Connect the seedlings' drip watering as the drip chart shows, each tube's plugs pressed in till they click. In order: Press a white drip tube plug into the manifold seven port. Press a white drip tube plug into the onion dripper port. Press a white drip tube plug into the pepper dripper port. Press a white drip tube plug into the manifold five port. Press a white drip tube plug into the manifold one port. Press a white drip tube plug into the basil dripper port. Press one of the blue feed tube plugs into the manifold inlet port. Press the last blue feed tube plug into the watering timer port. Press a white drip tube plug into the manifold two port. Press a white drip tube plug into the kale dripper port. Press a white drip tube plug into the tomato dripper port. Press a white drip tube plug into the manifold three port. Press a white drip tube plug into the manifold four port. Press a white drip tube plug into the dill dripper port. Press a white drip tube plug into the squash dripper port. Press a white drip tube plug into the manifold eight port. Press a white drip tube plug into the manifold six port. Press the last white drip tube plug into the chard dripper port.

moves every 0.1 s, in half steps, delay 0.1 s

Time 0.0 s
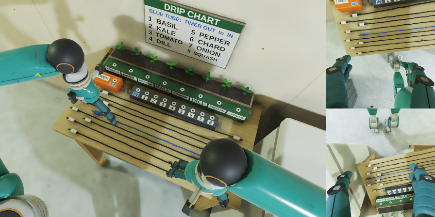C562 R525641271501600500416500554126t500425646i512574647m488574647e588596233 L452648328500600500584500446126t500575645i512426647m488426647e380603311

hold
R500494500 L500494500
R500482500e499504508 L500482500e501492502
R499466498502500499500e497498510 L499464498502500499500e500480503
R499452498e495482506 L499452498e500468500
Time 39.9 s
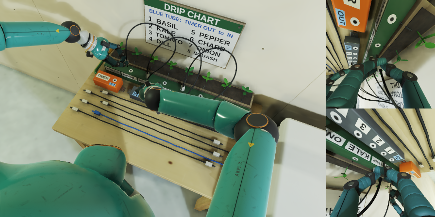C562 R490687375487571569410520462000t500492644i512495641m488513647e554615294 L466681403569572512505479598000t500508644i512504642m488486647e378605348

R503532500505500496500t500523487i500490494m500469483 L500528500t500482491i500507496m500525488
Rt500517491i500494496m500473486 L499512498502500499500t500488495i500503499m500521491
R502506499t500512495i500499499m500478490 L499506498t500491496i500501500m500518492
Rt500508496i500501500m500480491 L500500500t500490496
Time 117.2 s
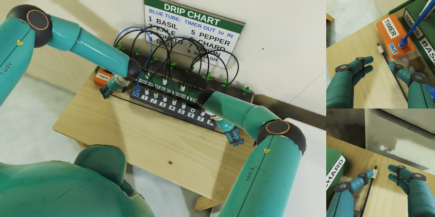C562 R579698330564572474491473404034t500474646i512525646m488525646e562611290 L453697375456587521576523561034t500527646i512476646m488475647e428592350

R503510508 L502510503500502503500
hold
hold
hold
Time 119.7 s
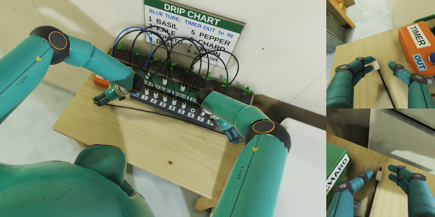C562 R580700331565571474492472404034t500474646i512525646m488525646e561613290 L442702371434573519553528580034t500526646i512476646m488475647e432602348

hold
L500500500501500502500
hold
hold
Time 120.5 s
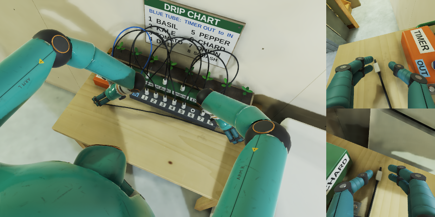C562 R580700331565571474492472404034t500474646i512525646m488525646e561613290 L440702371431571515547528583034t500526646i512476646m488475647e433604348

L496500485500486500500
L497500490500490500500
hold
hold
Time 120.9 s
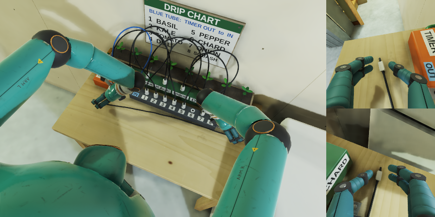C562 R580700331565571474492472404034t500474646i512525646m488525646e560613290 L440702368430571509540528587034t500526646i512476646m488475647e432605348

hold
R497510502t500506500i500496500m500496500 L499512498t500494500i500504501m500505500
R495520504 L498520497499498498500
R496522501i500496500m500496500 L499522498t500494500i500505500m500505500
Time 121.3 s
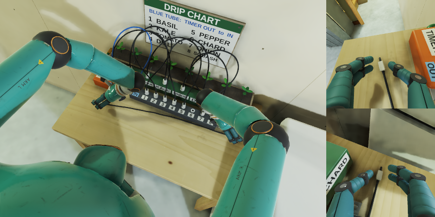C562 R579702331565571473491472404028t500478646i512522646m488523646e559615291 L439704367430571508539528588028t500523646i512478647m488478647e432607348

R498516501500498500500t500506500i500496500m500496500 L501516502t500494500i500506500m500505500
R498512501t500506500i500496500m500496500 L502514499t500494500i500506500m500505500
R500510500t500506500i500496500m500496500 L500510500t500494500i500506500m500505500
R500506500t500506500i500496500m500496500 L500506500t500494500i500506500m500505500
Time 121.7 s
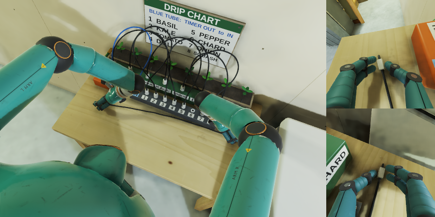C562 R579705332566571474492472404018t500484646i512519646m488519646e558617291 L440707367430571508539528588017t500517646i512483647m488483647e433609347

R500504500t500506500i500496500m500496500 Lt500494500i500506500m500505500
R500504500t500506500i500496500m500496500 Lt500495500i500506500m500505500
Rt500506499i500496500m500496500 L500504500t500499500i500506500m500501500
Rt500500499i500496500m500501500 Li500506499
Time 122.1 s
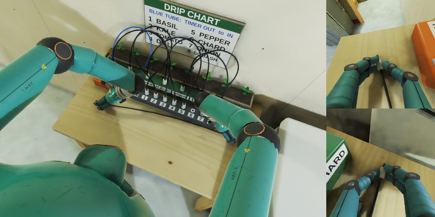C562 R579706332566571474492472404008t500490646i512514646m488516647e558617291 L440707368430571508539528588007t500512646i512490647m488486647e433610347

Ri500496500 L499504498498500501500t500494498i500505498m500506498
Ri500496500 Lt500481490i500513493m500516493
Ri500495500m500499500 Lt500470482i500521488m500525488
R498496501i500495500m500499500 L500500500t500468479i500523487m500528486
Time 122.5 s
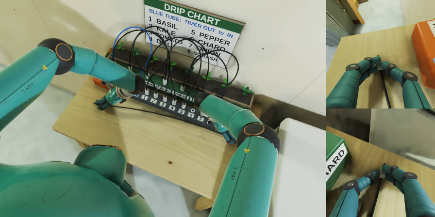C562 R579706331566571474492472404008t500489645i512510647m488517647e557618291 L440707368430571508539529588002t500509645i512495645m488486647e433610347

R497492502t500499501i500495500 L502496499i500514493m500529485
R498484501t500504499i500497499m500496499 L503486500t500474483i500513492
R500478500t500515493i500490495m500487495 L501476502t500480488i500509495m500528486
R502478499t500525486i500483490m500479491 L500476500t500486493i500505498m500524489
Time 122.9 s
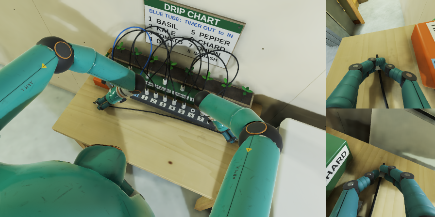C562 R579704332566571474492472404004t500490645i512506646m488516647e558616291 L440705368430571508539529587000t500506643i512502641m488484648e433609347

R500482500t500526484i500481489m500476489 L499482498t500491496i500500501m500519492e502480503
R500490500t500522485i500482489m500481491 L500490500t500491496
R500496500t500521486i500481489 Lm500518492
Rt500495505i500503503m500503504
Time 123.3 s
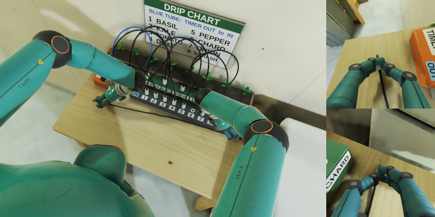C562 R579700332566571474492472404000t500501640i512501643m488504642e560613290 L440702367430571508539529587000t500507644i512501643m488485648e433605348

hold
hold
R502500499t500488502i500510501m500507501
Rt500480502i500518501m500515501
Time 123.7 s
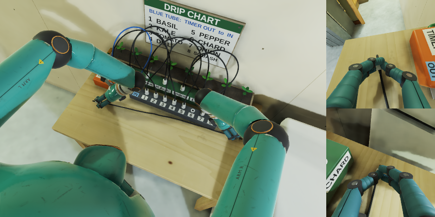C562 R579700332566571474492472404000t500497644i512504646m488507646e560613291 L440702367430571508539529588000t500508644i512501643m488485648e433605348

R502498499t500478501i500519500m500517500
Ri500515500
hold
R500502500
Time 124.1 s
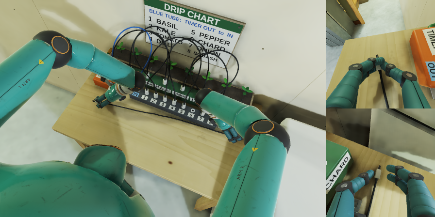C562 R579700331566571474492472404030t500476646i512522646m488523646e560613290 L440702368430571508539529588000t500508644i512501643m488485648e433605348

hold
hold
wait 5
R501510502498498501500t500505500i500495500m500496500
R502518503498496501500
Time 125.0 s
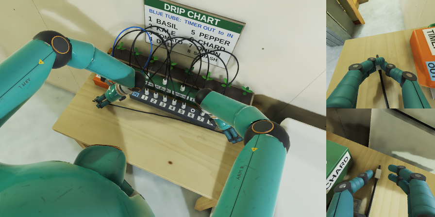C562 R579700332566571474492472404034t500474645i512525647m488524646e560613290 L440702367430571508539529587000t500508644i512501643m488485648e433605348

R502520503500494500500t500505500i500495500 Lt500490496i500502499m500519492
R502516503t500505500i500495500m500496500
R501514502t500505500i500495500m500496500
R498510501t500505500i500495500
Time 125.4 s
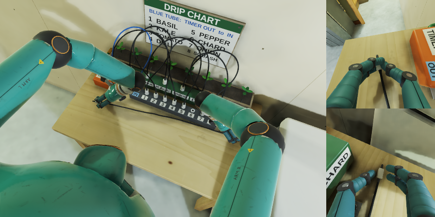C562 R580704332566571476495472404022t500480645i512519647m488520646e559616290 L440702367430571508539529587000t500508645i512501643m488485647e433605348

R498506501t500505500i500495500m500496500
R500504500t500505500i500495500m500496500
Rt500505500i500495500m500496500
R500502500t500505500i500495500m500496500
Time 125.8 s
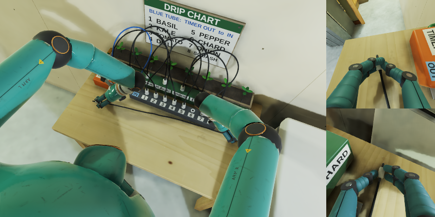C562 R579705332566571476495472404011t500486645i512513647m488515646e558617290 L440702368430571508539529587000t500508645i512501643m488485647e433605348

R500502500t500505500i500495500m500496500
Rt500499500i500495500m500501500
Ri500495500
Rt500507497i500496498m500495498
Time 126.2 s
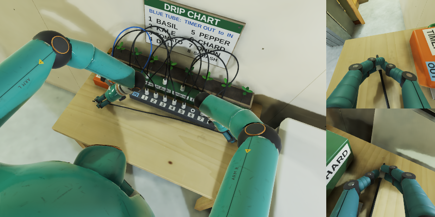C562 R579706332566571476495472404007t500488646i512508647m488515647e558617290 L440702367430571508539529588000t500508645i512501643m488485647e433605348

R500498500t500520490i500487493m500485494
R498494501t500530482i500479488m500476489
R498484501t500524486i500485492m500478490
R498478501t500518490i500491495m500478490
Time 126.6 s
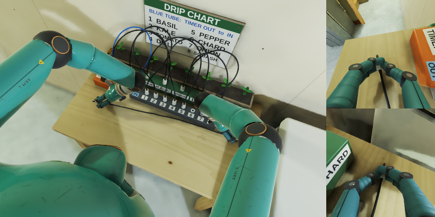C562 R579705332566571476495472404000t500494643i512499642m488516647e558617291 L440702367430571508539529587000t500508645i512501643m488485647e433605348

R500478500t500517491i500493496
R500482500
R500488500
hold
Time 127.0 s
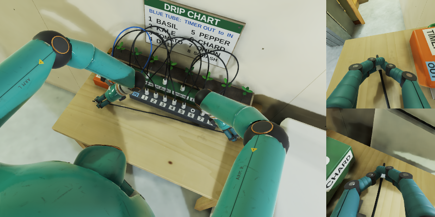C562 R579700332566571476495472404000t500493644i512499642m488516647e560613290 L440702368430571508539529588000t500508645i512501643m488485647e433605348

hold
hold
R497488492502504503500 L502486496501496494500
R494472482506512511500 L504470492503488488500
R490450467513520520500 L506446488507480480500
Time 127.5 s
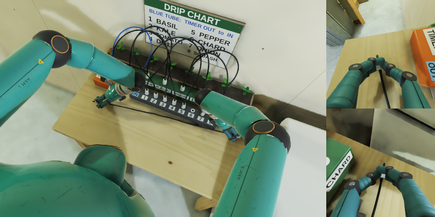C562 R579700332565572476495472404000t500493644i512499642m488516647e561612290 L440701367431572507538528588000t500508645i512501643m488485647e432604348

R488436454518528527500t500519490i500492495m500476489 L508428481510474473500
R486426448520534530500t500520489i500490495m500475488e578428434 L516416478510468467500t500488494i500503498m500520490e434408512
R485422446521536532500t500523486i500488493m500472486 L522416473509466466500t500485493i500505497m500523489
R485424451520536533500t500525484i500486492m500470485 L533420470509466466500t500482490i500508495m500525487
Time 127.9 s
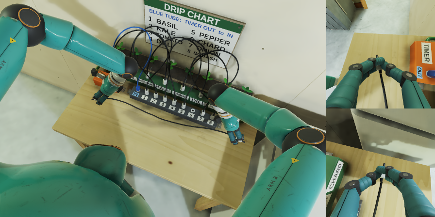C562 R576687323547585475481482404000t500494644i512499642m488516647e576599279 L442687364445583501526516595000t500508645i512501643m488486647e420588352

R487426457520536533500 L542426466510466467500t500479488i500509495m500527486
R488430461521536534500m500470484 L552430466510466467500t500480489m500526486
R489434463523536533500 L559434463509466466500t500483492i500505498m500524488e466448488
R490442467523536533500 L569440458511466464500t500487494i500502499m500522489e478452487
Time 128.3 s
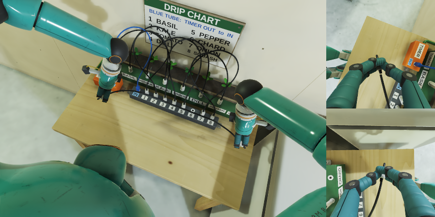C562 R572671314519596481460491409000t500494644i512498642m488516647e588588260 L452671356468595497504504600000t500508645i512503642m488486647e408574351

R490448470521536534500 L577446457511466464500t500491496i500499500m500519491e489462488
R493454478520534533500 L586456458509468466500e503472490
R496460488521534532500 L591464461512468466500e517476492
R505470514523530528500 L598476471515472466500t500489495e534484495
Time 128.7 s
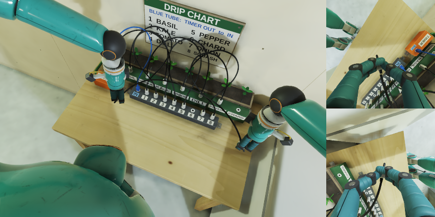C562 R570660307493600496439493421000t500494644i512498642m488516647e594582240 L468660347494600500479499598000t500509645i512501642m488486647e406565348

R516480538525526524500 L604492482515474466500e549494495
R528488567527522520500 L612504496516478468500e565504496
R537492585529520518500 L615512506518480471500t500486493i500504498m500521490e576512495
R539500591528520517500 L616520508520480470500t500483491i500506497m500523488e582524493
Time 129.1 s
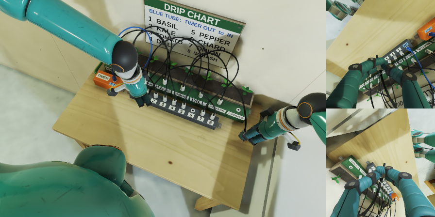C562 R573655318475595521425494434000t500494644i512498642m488516647e595583234 L494657343520597513458496591000t500509645i512501642m488486647e421564347

R539498591529518516500 L616518510521482469500t500480489i500508496m500525487e583530490
R535508586528516511500t500524485m500469483 L608528514522484473500t500477487i500510495m500528485
R532530579528514507500 L598546516524486475500t500475485i500511494m500530484
R527552570532508499500e498544524 L583564527529492478500t500474484i500512493m500531483
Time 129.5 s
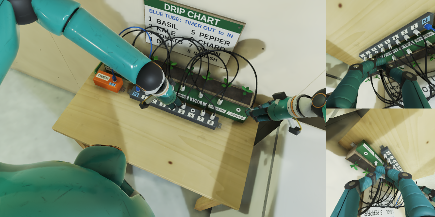C562 R580655335469586540418498443000t500494644i512498642m488515647e595588238 L516662344534590528447493585000t500508645i512503641m488486647e434570345

R523578558532504493500e496554521 L565584533530496483500t500473484m500532482
R518588544530502490500e495564516 L547592532529498486500
R514588535524500489500e492568513 L536590528526500488500
R507578520518500491500e492560509 L522580519520500493500
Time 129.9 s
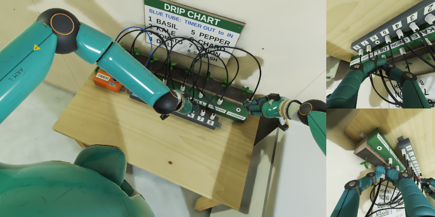C562 R586669349474576559416512447000t500494644i512497642m488515647e594599243 L531677350544577546442485580000t500508645i512504641m488486647e448588341

R502562509512500493500e492548503 L508562511514500495500
R502540503509500496500e494530499 L500542507510500497500
R499532498e496522501 L497532500t500479488i500507496m500528485
L498514501t500484492i500503498m500524488
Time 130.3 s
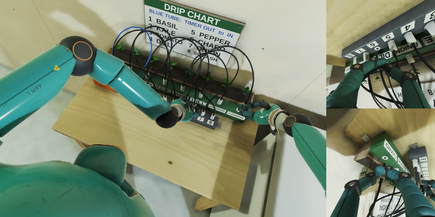C562 R587682352477571567417521449000t500494644i512497642m488515647e592610245 L535691353547570553442480579000t500508645i512504641m488486647e452602338

Rt500524486m500468483 L498504501502500499500t500490496i500499501m500520491
Lt500490496
Lm500519491
hold
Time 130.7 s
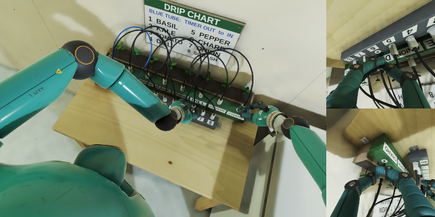C562 R587684352477571567417522449000t500494644i512497642m488515647e592611245 L535692353548569554441479578000t500509646i512503642m488486647e452603338

R498502501 L501500502500500503500
R498504507502500499500 L505502506502500509500
R496506511 L507506510502500513500
R497508510502500499500 L506508508501500512500
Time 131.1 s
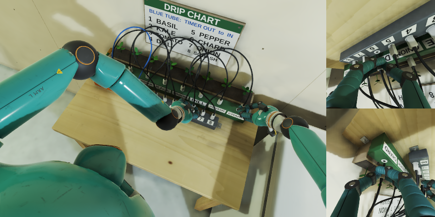C562 R587684352477570567417522449000t500494644i512497642m488515647e592611245 L535692353546570555442477578000t500509646i512503642m488487647e453603337

R498508504 L504508505502500509500
R498510501 L501510502
R500512500 L500512500
R500514500 L500514500
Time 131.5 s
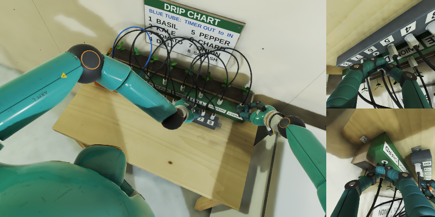C562 R586686354478570568417523449000t500494644i512497642m488515647e591613246 L536694355541572556444472578000t500509646i512503642m488487647e456604335

R500514500t500523486m500468481 L500514500
R500514500 L500512500
R499516498500500500500 L500514500t500486494i500502499m500519491
Lt500483492i500504498m500521490
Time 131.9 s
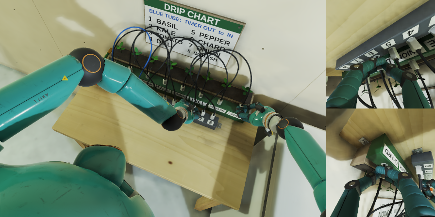C562 R586688354478570568417523449000t500493644i512497642m488515646e591616247 L536697354542572556444472578000t500509646i512503642m488487646e456606334

Lt500480489i500506496m500524488
Lt500477487i500508495m500526487
Lt500474485i500510494m500528485
Lt500472482i500512492m500530483
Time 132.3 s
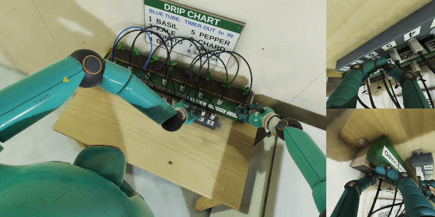C562 R586689354478569568417523450000t500493644i512497642m488515646e591616247 L536697354542572556444472578000t500509645i512504641m488487646e456607334

Lt500472483i500511493
hold
R498508501 L500506500m500531483
R498512501 L500510500
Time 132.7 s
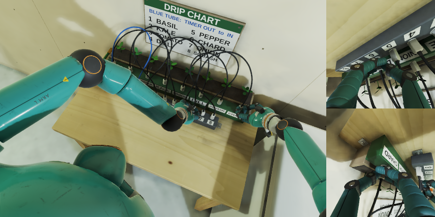C562 R586689354478569568417523450000t500493644i512497642m488515646e591616247 L536697354542572556444472578000t500508645i512505641m488487646e456607334

R497516500 L502514499
R497522500 L503520500
R497526500 L501524502
R497530500 L500528500
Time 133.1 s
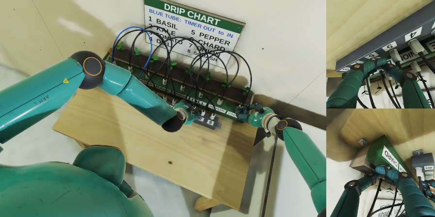C562 R586689354478569569417524450000t500493644i512497642m488514646e590617247 L536698355542571556443472578000t500508645i512505641m488487646e456608334

R497532500t500528481m500474488 L501524502
Lt500470480m500527487
hold
hold
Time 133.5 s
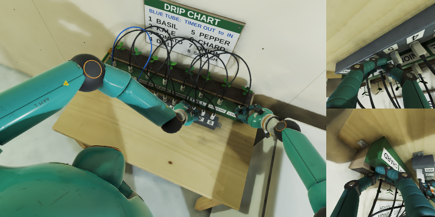C562 R586691354478569569417524450000t500494643i512497642m488515646e590618247 L536699354542571557443472577000t500508645i512505641m488487646e456609333

hold
hold
R497516500t500525485i500489493m500475490 L503512500t500473483i500509494m500525489
R497508500t500512494i500495497m500488496 L503506500t500487494i500504498m500512496
R497502500t500499500i500501500m500499500 L503500500t500501500i500499500m500501500
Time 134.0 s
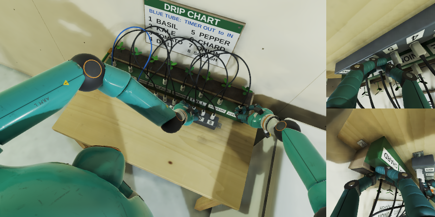C562 R586691354478569569417524450000t500494643i512497642m488515646e590618247 L536699354542571556443472578000t500507644i512505641m488486646e456609334

R498498501t500498500i500502500m500501500 L501496502t500502500i500498500m500499500
R498496501t500498500i500502500m500503500 L501494502t500502500i500497500m500497500
R500492500t500497500i500503500m500504500 L501490502t500503500i500496501m500496500
R500486497t500490501i500517503m500510500 L498486497t500510500i500483503m500491499
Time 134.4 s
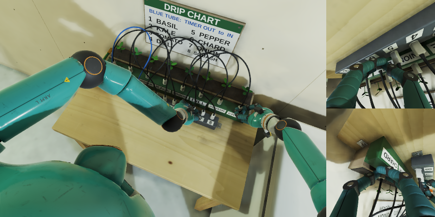C562 R586690354478570568417523449000t500491644i512499642m488518647e591617247 L536699354542572556444472578000t500510645i512504641m488484647e456608335

R502484489t500485502i500521504m500512500e505480494 L493486490t500517500i500476505m500488500
R504478485499498498500t500487501i500521503m500509500e508470491 L489486486498502504500t500518500i500477504m500492500
R505466484495498496500t500491501i500514502m500502500e512462489 L487482480496504505500t500515500i500484503m500498500e499468506
R504448472491494494500i500508501m500497500e516444481 L477468470496506511500t500510500m500501500
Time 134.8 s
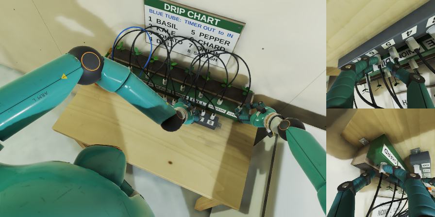C562 R587684352478570568418524449030t500477645i512519646m488529647e593610244 L535694352541573555445472579032t500526645i512481645m488474646e455602336

R503430458487492490500 L468454461495510516500t500505500
R497430437482490486500 L463440461491514522500t500497500
R487446417478486484500t500499500 L461434465490518527500t500494500
R481464402476484481500 L460432467489520531500t500494500i500499500
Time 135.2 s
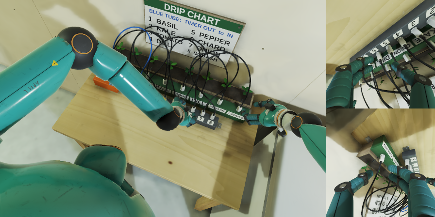C562 R587672343480577561422525443033t500475646i512524646m488526647e595597239 L529685346537578550453469583040t500533645i512476646m488475646e454591338

R478474394474484479500 L461430472488522534500
R476476395473484480500 L464430475488522534500
R478480404473484480500 L466436478489520531500
R483486428481488484500 L474452482491514524500e488452491
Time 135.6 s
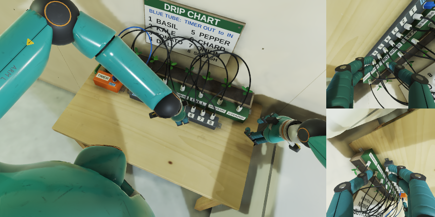C562 R583665321487589544433525430034t500474646i512524646m488525647e595584226 L520670340525589539475467591035t500527645i512475646m488475646e450572338

R488492451487492490500 L482468486492510516500e492468493
R494498475492496496500 L491486494
hold
R498500501498498501500 L500502500500500503500
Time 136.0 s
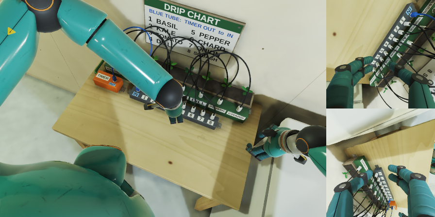C562 R580663309493594534439523424034t500474646i512524646m488525647e595580220 L515662337516593534486468594035t500527645i512475646m488475646e447565337

hold
L502502499500500500500
L500502500
hold
